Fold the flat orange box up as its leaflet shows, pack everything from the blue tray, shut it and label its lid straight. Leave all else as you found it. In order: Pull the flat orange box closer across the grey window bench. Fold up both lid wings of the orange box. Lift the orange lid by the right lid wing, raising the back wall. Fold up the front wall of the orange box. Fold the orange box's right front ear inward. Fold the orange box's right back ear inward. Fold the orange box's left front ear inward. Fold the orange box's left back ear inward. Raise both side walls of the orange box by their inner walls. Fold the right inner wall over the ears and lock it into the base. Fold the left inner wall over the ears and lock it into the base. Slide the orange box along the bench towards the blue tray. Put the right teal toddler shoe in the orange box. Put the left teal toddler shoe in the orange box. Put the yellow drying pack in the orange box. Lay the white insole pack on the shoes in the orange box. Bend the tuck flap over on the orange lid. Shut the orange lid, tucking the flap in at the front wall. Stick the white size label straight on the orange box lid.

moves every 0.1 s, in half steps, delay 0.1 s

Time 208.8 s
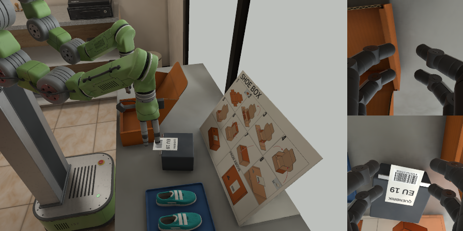C539 R481630390500600500483500599060t518462646i518538647m482538647r482462646e409591407 L454634472503600499496501600027t518522647i518479647m482479646r482522646e387601499

Re503486500 L497486575502536496500t500502500i500497500m500497500r500502500e467460533
L496488576502536496500t500506500i500494500m500494500r500506500
L496490576502536496500i500496500m500496500
R498498501 L496494576503538497500
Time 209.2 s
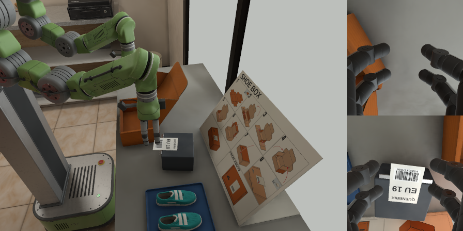C539 R482630390500600500489500599060t518462646i518538647m482538647r482462646e410590407 L454632488505600499523500597039t518528647i518473647m482473646r482528647e381596506

L499498577504536499500
L499498577504536499500t500501500i500499500m500499500
L497498578504536499500i500499500m500499500
L496498576504536499500
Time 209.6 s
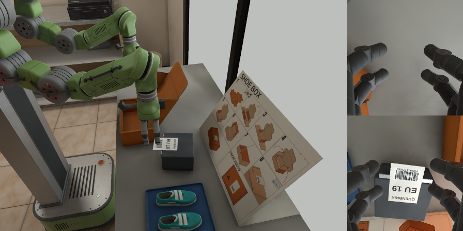C539 R482630390500600500489500599060t518462646i518538647m482538647r482462646e410590407 L454631504506600499549498587044t518530647i518470647m482470646r482530647e378594511

L496496576504536499500t500501500i500499500m500499500r500501500
L496498576504536499500
L496498576504536499500
R498498501 L496498576506536498500
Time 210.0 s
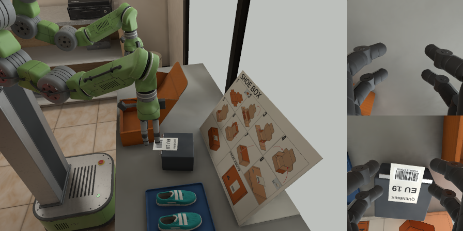C539 R482630390500600500489500599060t518462646i518538647m482538647r482462646e410590407 L454631521507600499570496571046t518531647i518469647m482469646r482531647e376592515

L496498576506536498500i500499500m500499500r500501500
L496498576504536499500
L496496576504536499500
L496496576504536499500
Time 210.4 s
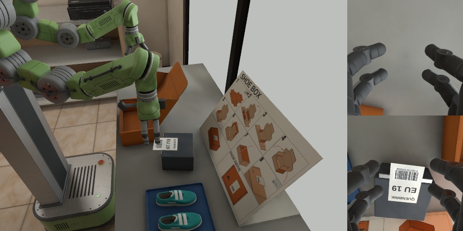C539 R482630390500600500489500599060t518462646i518538647m482538647r482462646e410590407 L453631537507600500587494550047t518531647i518469647m482469646r482531647e376590518

L496498576504536499500t500501500
L496498576504536499500
L496498571506534498500
L497496544504522499500
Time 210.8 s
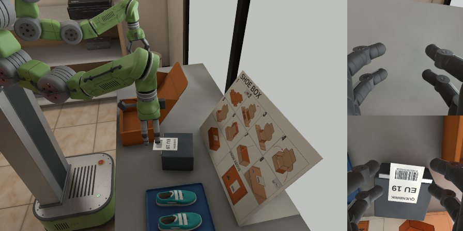C539 R482630390500600500489500599060t518462646i518538647m482538647r482462646e410590407 L453630553508600500597492525048t518532647i518469647m482469646r482531647e378587523

hold
L498498501
hold
hold
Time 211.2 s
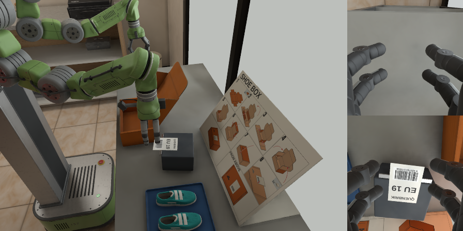C539 R482630390500600500489500599060t518462646i518538647m482538647r482462646e410590407 L453630557508600501598492518048t518532647i518468647m482469646r482531647e379586525

B500494500
B500485501
B501473501
B501463501
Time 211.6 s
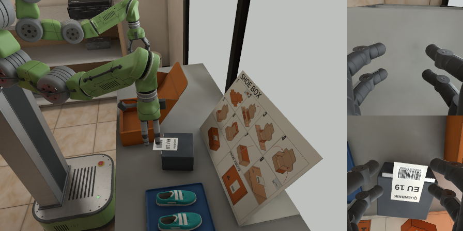C539 R483629388500600499489501599060t518462646i518538647m482538647r482462646e410590405 L453631555508600501598492518048t518532647i518468647m482469646r482531647e380587522

B501453501
B501447501
B501442501
B501440502
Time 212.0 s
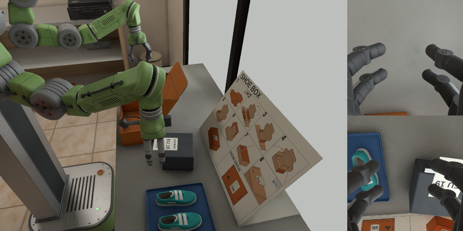C539 R487630366500600500489500599060t518462646i518538647m482538647r482462646e414590386 L457630533508600501598492519048t518532647i518469647m482469646r482531647e383586504

B501439502
B501441502
B501444501
B501450501
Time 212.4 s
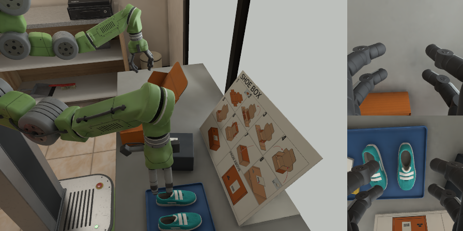C539 R493630342500600500488500599060t518462646i518538647m482538647r482462646e420590362 L462630509508600502598492519048t518532647i518468647m482469646r482531647e388587479

B501458501
B500468501
B500478501
B500489501
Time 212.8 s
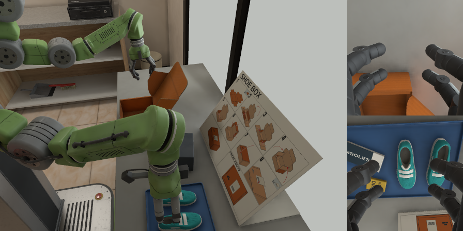C539 R496630326500600500488500599060t518462646i518538647m482538647r482462646e424590344 L465630492508600502598492519048t518532647i518468647m482469646r482531647e392587461

hold
hold
hold
hold
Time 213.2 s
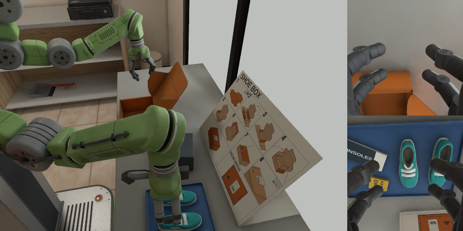C539 R496629326500600499488501599060t518462646i518538647m482538647r482462646e424590341 L465630492508600501598492520048t518532647i518469647m482469646r482531647e392587459

hold
R513524500500496500500
R528548505500494500500
R536558512501492502500
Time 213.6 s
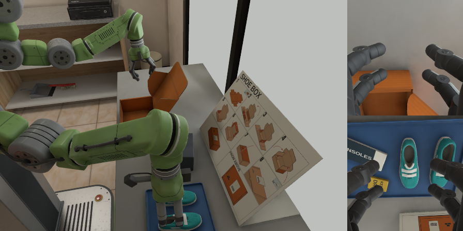C539 R498633325500600500486500599060t518462646i518538647m482538647r482462646e425591341 L465630491508600502598492520048t518532647i518468647m482469646r482531647e392587459

R533552512502492499500
R519532507
R504510502
hold
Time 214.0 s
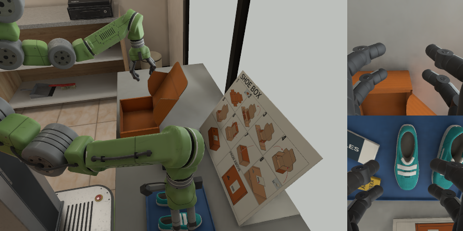C539 R504642327500600500482500598060t518462646i518538647m482538647r482462646e430595341 L465630492508600501598492520048t518532647i518469647m482469646r482531647e392587459

hold
R498500501500500500500
hold
R494516499t500501500i500498500m500498500r500502500
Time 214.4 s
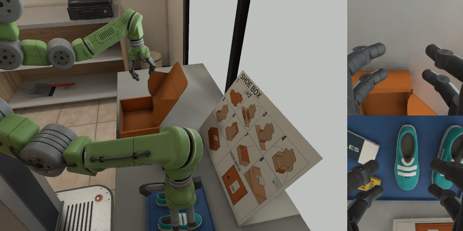C539 R504642327500600500482500598060t518462646i518538647m482538647r482462646e430595341 L465630492508600501598492520048t518532647i518469647m482469646r482531647e392587459

R483546496t500505499i500493499m500493499r500507499
R481566495t500502500i500498500m500498500r500502500
R487566497t500503500i500496500m500496500r500504500
R496546498t500506500i500491499m500491499r500508499
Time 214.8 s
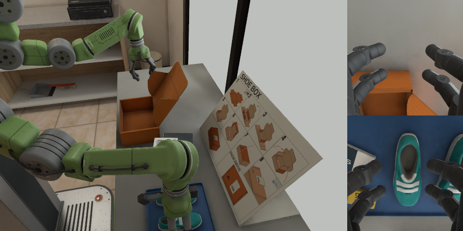C539 R502652327500600500482500598054t518465646i518534646m482535646r482466646e427599341 L465630492508600501598492520048t518532647i518468647m482469646r482531647e392587459

R497524500t500504500i500495500m500495500r500504500
R498508501t500508500i500492500m500496500r500508500
Rt500504501i500496501m500503501r500503501
Rt500504501r500500501
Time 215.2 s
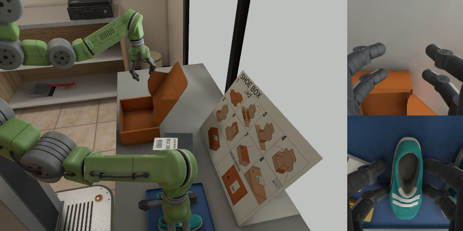C539 R502658327500600500482500598040t518472646i518527646m482530646r482472646e426602342 L465630492508600501598492520048t518532647i518469647m482469646r482531647e392587459

Rt500504500i500501500r500498500
Rt500502499i500497499m500496499r500503499
Rt500506498i500490498m500488498r500511498
R497486500t500509497i500485496m500483496r500516496
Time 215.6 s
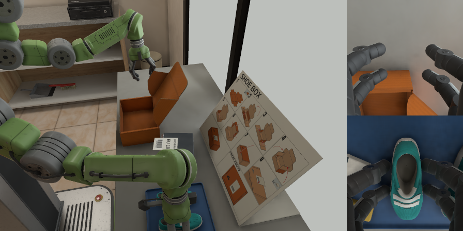C539 R502657327500600500482500598034t518476646i518525646m482530646r482472646e426602342 L465630492508600501598492520048t518532647i518468647m482469646r482531647e392587459

R497462500i500485496m500484496r500516496
R500432500i500488496
R498404501
R492396515
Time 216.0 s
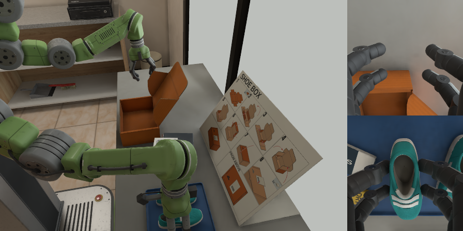C539 R502648327500600500482500598027t518478645i518521646m482527646r482473646e427600341 L465630492508600501598492520048t518532647i518468647m482469646r482531647e392587459

R479408541
R465436568r500516495
R454468588
R447490599
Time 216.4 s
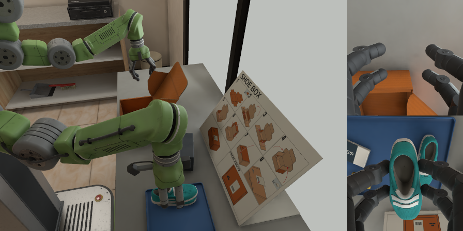C539 R497631336501600500482500598027t518478645i518521646m482527646r482473646e424593344 L465630492508600502598492520048t518532647i518468647m482469646r482531647e392586459

R445498603
R447500602
R447500602
R447500602
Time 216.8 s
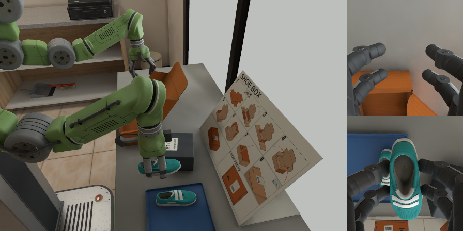C539 R486631358501600500482500598027t518478645i518521646m482527646r482473646e414595351 L465630492508600501598492520048t518532647i518469647m482469646r482531647e392586459

R445500603501498502500
R444500601
R444500601
R447500602
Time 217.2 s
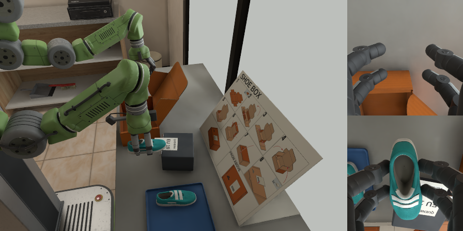C539 R474631379501600500481501598027t518478645i518521646m482527646r482473646e407596356 L465630492508600501598492520048t518532647i518469647m482469646r482531647e392586459

R451500603
R458502605
R465502608
R472504610
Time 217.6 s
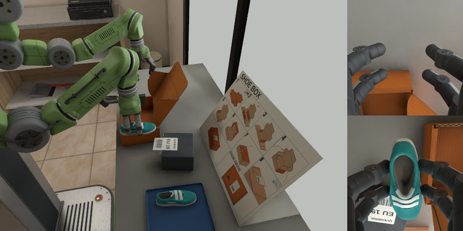C539 R465631401500600499481501598027t518478645i518521646m482527646r482473646e404597361 L465630492508600501598492520048t518532647i518469647m482469646r482531647e392587459

R478508612
R483510613
R484514612
R484516609
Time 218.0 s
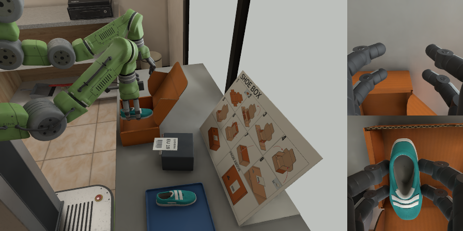C539 R461634425500600499481501598027t518478645i518521646m482527646r482473646e409598373 L465630492508600502598492520048t518532647i518469647m482469646r482531647e392587459

R483518611
R485512585
R491504542
hold
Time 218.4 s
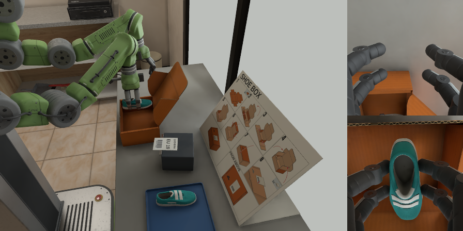C539 R458637445500600499481501598027t518478645i518521646m482527646r482473646e414599386 L465630492508600501598492520048t518532647i518468647m482469646r482531647e392587459

Re494460492
hold
Re495458494
hold
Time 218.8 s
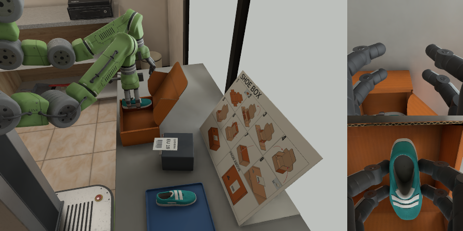C539 R458637445500600500481500598027t518478645i518521646m482527646r482473646e414599387 L465630492508600501598492520048t518532647i518469647m482469646r482531647e392587459

hold
R499528498
R499558498
R499572496
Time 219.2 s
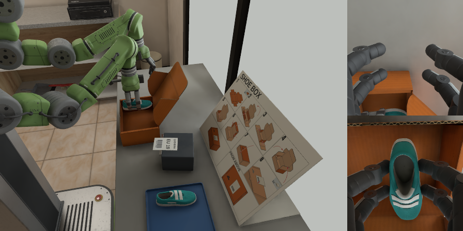C539 R458641446500600500481500598027t518478645i518521646m482527646r482473646e414601387 L465630492508600501598492520048t518532647i518469647m482469646r482531647e392586459

R499568496
R497558497
R499544498t500505499i500492498m500489498r500513497
R499526498t500502499i500497499m500496499r500504499
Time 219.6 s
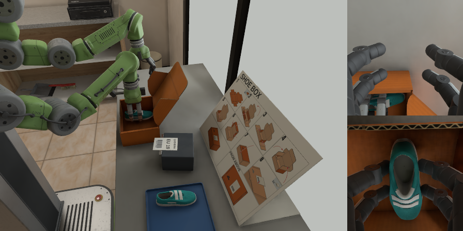C539 R458655446500600500481500598027t518478645i518521646m482527646r482473646e413606385 L465630492508600501598492520048t518532647i518469647m482469646r482531647e392587459

R497512497t500499500i500501500m500501500r500499500
Ri500501500m500501500r500499500
Rt500498500i500502500m500502500r500498500
Rt500497500i500502500m500502500r500498500
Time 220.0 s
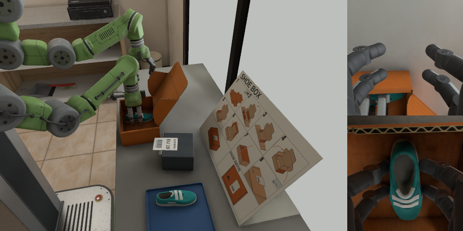C539 R458658446500600501481499598031t518477646i518523646m482529646r482472646e412607384 L465630492508600501598492520048t518532647i518469647m482469646r482531647e392587459

Rt500494500i500506500m500505500r500495500
Rt500494501i500507500m500504500r500496500
Rt500495501i500506500m500502500r500498500
Rm500499500
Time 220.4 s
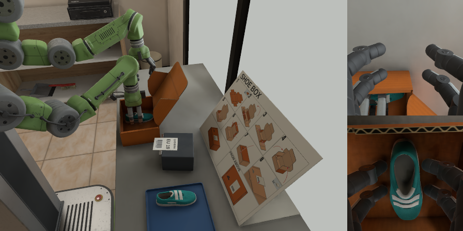C539 R458658445500600501481499598043t518471646i518529646m482533646r482468646e412607384 L465630492508600501598492520048t518532647i518469647m482469646r482531647e392587459

Rt500498500i500502500m500499500
Rt500499500
hold
hold
R499498496
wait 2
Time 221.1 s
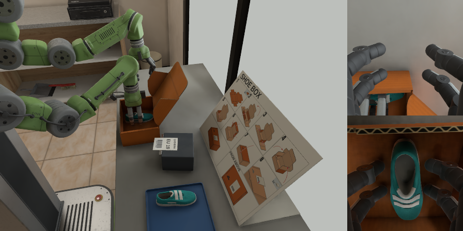C539 R458658445500600501481499598047t518468646i518532646m482532646r482468646e412607384 L465630492508600501598492520048t518532647i518469647m482469646r482531647e392587459

hold
R493454498
R489412496
R488392495
R488398489
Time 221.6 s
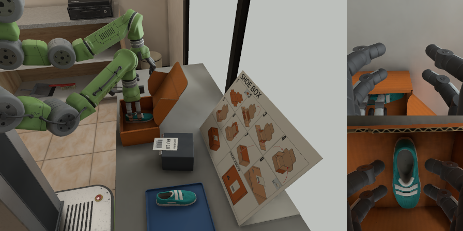C539 R457649445500600501481499598047t518468646i518532646m482532646r482468646e412605385 L465630492508600501598492520048t518532647i518469647m482469646r482531647e392586459

R498420460
R507448427
R513474403498502501500
R518490394
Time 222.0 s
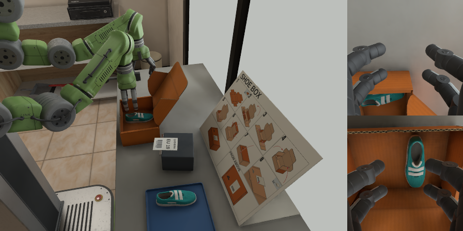C539 R457632437500600501481499598047t518468646i518532646m482532646r482468646e411598381 L465630492508600501598492520048t518532647i518468647m482469646r482531647e392587459

R520498392
R519500395
R522502396497502500500
R526504397t500499500i500501500m500501500r500499500
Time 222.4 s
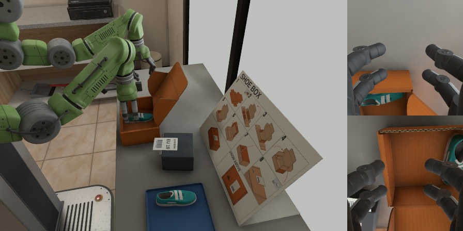C539 R461631415500600501482499598047t518468646i518532646m482532646r482468646e407597368 L465630492508600501598492520048t518532647i518469647m482469646r482531647e392586459

R534506397498502501500
R542510400498502501500t500498500i500502500m500502500r500498500
R548514405497504500500
R552516410497504500500t500498500i500503500m500502500r500498500
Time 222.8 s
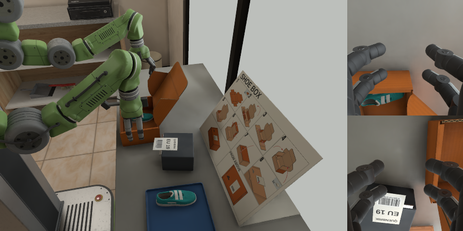C539 R469632394500600501484499599049t518467646i518533646m482533646r482467646e405597360 L465630492508600501598492520048t518532647i518469647m482469646r482531647e392587459

R555516410t500498500
R556516411499504498500t500497500i500503500m500502500r500498500
R556516411t500498500m500502500
R556516411499504498500t500498500i500502500m500503500r500497500
